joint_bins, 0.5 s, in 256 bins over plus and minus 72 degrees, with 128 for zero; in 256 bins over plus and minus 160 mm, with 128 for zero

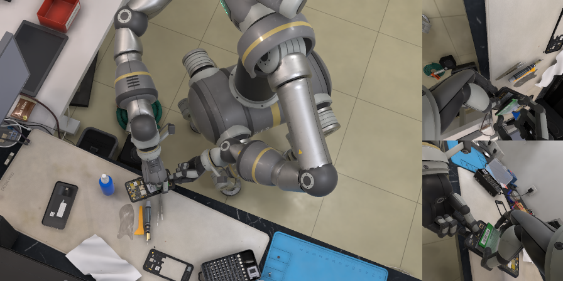R joints 85 -11 -92 68 73 -47 -8, 512 287 87, 1 -1 -100, 7 100 -1, 29, tips 12 11 92, 13 68 92, 5 38 53, -9 36 47, -18 35 43. L joints 38 80 -79 128 -34 -44 -76, 478 288 69, 98 -18 4, -4 0 100, 0, tips 13 -32 104, 20 -44 106, 6 -45 105, -8 -35 48, -18 -35 43. Torso joints 206. Camera 702 839 1802, -20 -33 -92, -91 40 6

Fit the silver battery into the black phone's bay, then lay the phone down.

127 128 128 127 127 128 128 44 128 128 128 128 128 128 128 128 128 128 128 128 128 128 128 128 128 128 128 128 128 128 0 127 128 129 128 128 128 128 128 128 128 128 128 128 128 128 128
